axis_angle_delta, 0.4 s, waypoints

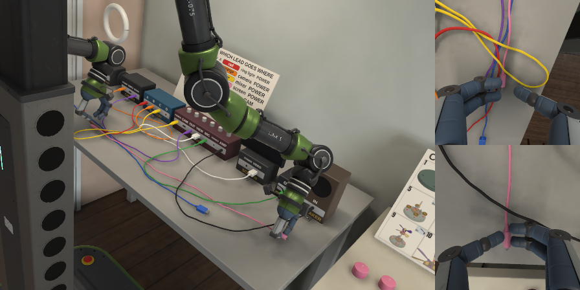R 307 -528 20, 0 0 -100, 99 14 0, 6, tips 0 -13 128, 12 10 130, -12 11 130. L 213 213 45, 3 -1 -100, -99 -10 -3, 17, tips 0 18 129, 12 -16 131, -12 -16 131. Base. Camera -494 -842 742, 70 51 -50, 66 -73 18

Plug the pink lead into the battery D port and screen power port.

right position: 0.0 0.0 0.0; gripper: 0.0; thumb: 0.0 0.2 -0.1; index: 0.0 -0.3 -0.2; middle: 0.0 -0.3 -0.2
left position: 0.6 1.8 -1.9; rotation: 0.37 0.93 0.03 2.0; gripper: 1.7; thumb: 0.0 -0.1 0.0; index: 0.0 0.0 0.0; middle: 0.0 0.0 0.0
base: 0.0 0.0 0.0
